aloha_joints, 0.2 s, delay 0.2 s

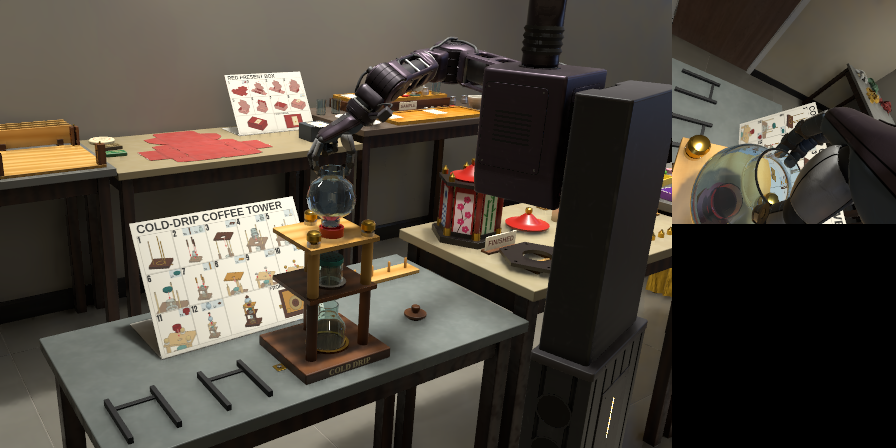R joints 97 20 -95 119 61 -65 62, 421 95 418, 3 -1 -100, 70 71 1, 43, tips 13 11 105, 20 66 105, 5 66 105, -9 35 47, -18 35 43. Torso joints 794. Base. Camera -463 1128 777, 61 -72 -33, -76 -65 3
[1.701, 0.349, -1.666, 2.084, 1.061, -1.133, 1.090, 0.53, 0.013, 0.011, 0.105, 0.020, 0.066, 0.105, 0.005, 0.066, 0.105, -0.009, 0.035, 0.047, -0.018, 0.035, 0.043, 0.794, 0.000, 0.000, 0.000]

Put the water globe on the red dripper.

[1.677, 0.347, -1.681, 2.085, 1.027, -1.127, 1.099, 0.35, 0.014, 0.032, 0.100, 0.019, 0.054, 0.103, 0.005, 0.055, 0.103, -0.009, 0.035, 0.047, -0.018, 0.035, 0.043, 0.794, 0.000, 0.000, 0.001]
